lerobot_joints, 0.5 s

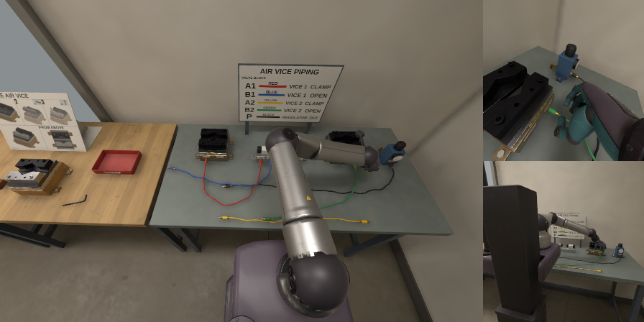R joints -8 88 -72 91 119 37 -12, 562 -381 78, 38 6 -92, 14 -99 -1, 12, tips 17 28 107, 17 66 108, 7 44 73, -10 41 63, -22 39 58. Torso joints 805. Base. Head 2 54. Camera 16 155 821, 59 2 -81, 3 -100 0
{"j1.pos": -7.6, "j2.pos": 87.5, "j3.pos": -71.6, "j4.pos": 90.6, "j5.pos": 119.0, "j6.pos": 37.0, "j7.pos": -12.1, "grip.pos": 12, "thumb_x.pos": 17.1, "thumb_y.pos": 28.1, "thumb_z.pos": 106.5, "index_x.pos": 17.3, "index_y.pos": 66.2, "index_z.pos": 107.8, "middle_x.pos": 6.7, "middle_y.pos": 43.8, "middle_z.pos": 73.2, "ring_x.pos": -10.0, "ring_y.pos": 40.8, "ring_z.pos": 63.3, "little_x.pos": -21.5, "little_y.pos": 39.2, "little_z.pos": 57.9, "t1.pos": 805.2, "forward.pos": 0.0, "left.pos": 0.0, "turn_left.pos": 0.0, "pan.pos": 2.0, "tilt.pos": 54.1}

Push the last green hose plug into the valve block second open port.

{"j1.pos": -12.6, "j2.pos": 88.2, "j3.pos": -74.3, "j4.pos": 107.4, "j5.pos": 137.2, "j6.pos": 62.6, "j7.pos": -47.8, "grip.pos": 12, "thumb_x.pos": 17.5, "thumb_y.pos": 28.4, "thumb_z.pos": 106.5, "index_x.pos": 16.9, "index_y.pos": 66.4, "index_z.pos": 107.9, "middle_x.pos": 6.6, "middle_y.pos": 43.9, "middle_z.pos": 74.2, "ring_x.pos": -10.0, "ring_y.pos": 40.4, "ring_z.pos": 66.1, "little_x.pos": -20.7, "little_y.pos": 38.8, "little_z.pos": 59.2, "t1.pos": 805.1, "forward.pos": 0.0, "left.pos": 0.0, "turn_left.pos": 0.0, "pan.pos": 1.9, "tilt.pos": 54.0}
